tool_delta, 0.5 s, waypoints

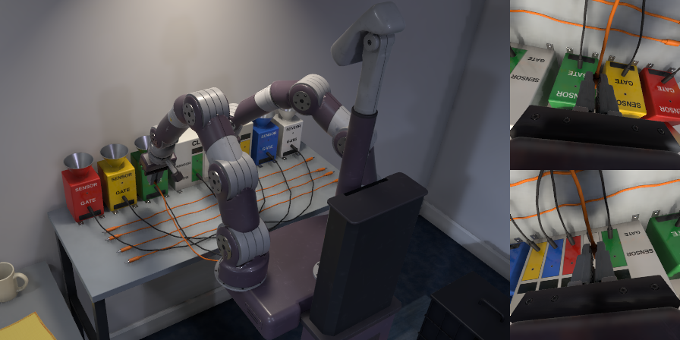R -59 977 1456, -22 91 34, -84 0 -55, 9. L -241 977 1335, -22 91 34, -83 1 -55, 9. Base. Camera 1907, 4 57 82, 100 -7 0

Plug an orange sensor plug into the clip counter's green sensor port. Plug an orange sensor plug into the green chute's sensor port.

R492533525500500500491 L493468524500500500491 B500500500
